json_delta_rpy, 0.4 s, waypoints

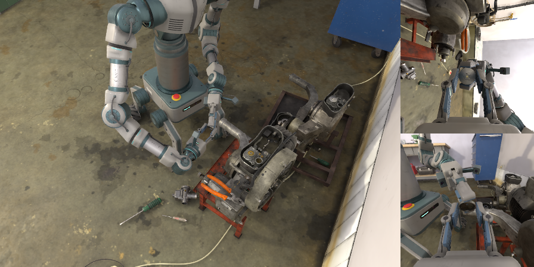R 418 -89 493, -38 92 -8, 93 38 0, 36. L 409 -68 501, 69 -66 -31, 12 -31 94, 37. Base. Camera 1030 -596 1575, -47 35 -81, 60 80 0

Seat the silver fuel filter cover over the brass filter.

{"right": {"position": {"x": -0.2, "y": -0.1, "z": -0.2}, "rotation": {"roll": -0.1, "pitch": 0.0, "yaw": -0.5}, "grip": 0.53}, "left": {"position": {"x": 0.1, "y": 0.6, "z": -0.1}, "rotation": {"roll": 0.2, "pitch": 0.3, "yaw": 0.0}, "grip": 0.31}, "base": {"forward": 0.0, "left": 0.2, "turn_left": 0.0}}
